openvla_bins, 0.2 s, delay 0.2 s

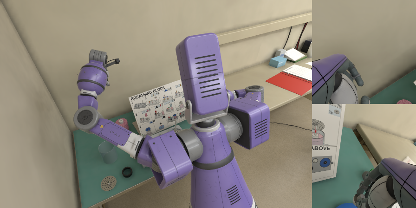R 313 83 1217, 7 79 61, 41 -58 71, 3, tips 15 37 124, 24 57 125, 6 53 125, -10 41 57. L -278 -114 978, 7 79 61, 42 53 -73, 12, tips 17 -28 106, 17 -66 108, 6 -43 74, -10 -41 66. Base. Camera 910, -7 -79 -61

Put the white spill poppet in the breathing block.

98 132 121 126 106 112 0 128 128 128 128 128 128 128 128 128 128 129 128 128 128 128 128 128 128 33 128 128 128 128 128 128 128 128 128 128 128 128 128 128 128
